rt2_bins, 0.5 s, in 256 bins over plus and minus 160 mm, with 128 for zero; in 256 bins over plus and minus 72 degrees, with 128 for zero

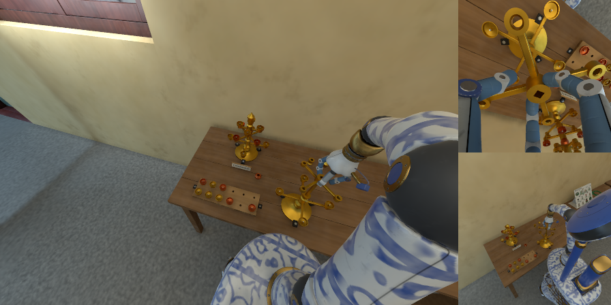R 438 9 299, -2 12 -99, -15 98 12, 37, tips 0 -34 147, 21 8 145, -21 8 145. Base. Camera 9 185 829, 57 28 -78, 44 -90 0

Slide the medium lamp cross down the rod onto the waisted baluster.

0 128 127 97 137 129 129 215 128 128 128 128 128 128 128 128 128 128 128 128
